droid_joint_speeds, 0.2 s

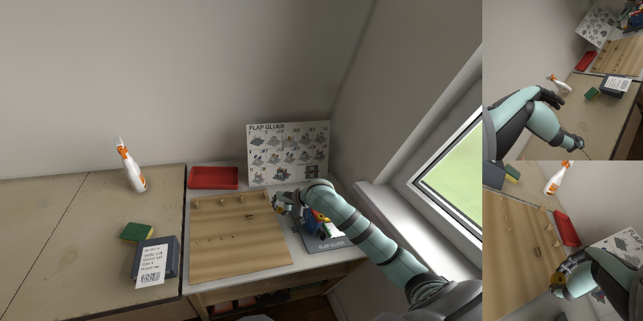R joints 2 44 -2 115 66 -76 22, 421 -328 823, 1 1 -100, 94 33 1, 20, tips 13 23 104, 18 55 106, 4 55 105. L joints -14 87 44 122 129 -89 26, 358 380 1119, 0 0 -100, -87 50 0, 64, tips 13 -1 104, 17 -78 106, 3 -77 105. Torso joints 264. Base. Head -22 36. Camera 127 -32 1399, 69 -30 -66, -37 -93 4

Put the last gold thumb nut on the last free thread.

[-0.36, 0.45, 0.56, -0.12, 0.72, 0.18, -0.54, 0.94, 0.000, 0.000, 0.000, 0.000, 0.000, 0.000, 0.000, 0.000, 0.000, 0.00, 0.00, -0.01, 0.00, 0.00, 0.00, 0.00, 0.21, 0.000, 0.000, 0.000, 0.000, 0.000, 0.000, 0.000, 0.000, 0.000, 0.001, 0.000, 0.000, 0.00, 0.00, 0.00]
